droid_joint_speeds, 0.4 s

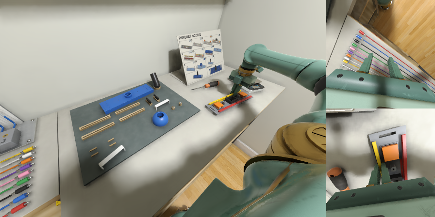R joints 93 96 -79 74 125 -105 -70, 380 -689 27, -1 -1 -100, -99 15 0, 7. L joints 148 71 -114 115 149 -120 107, 458 355 158, 0 0 -100, -39 92 -1, 43. Torso joints 169. Base. Head -37 44. Camera 212 -48 403, 57 -43 -70, -60 -80 0

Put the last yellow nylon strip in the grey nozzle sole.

[0.02, 0.01, 0.07, 0.01, 0.03, -0.12, 0.06, 1.00, 0.00, 0.01, 0.00, 0.00, 0.00, 0.00, -0.01, 0.61, 0.001, 0.000, 0.000, 0.000, 0.00, 0.00]
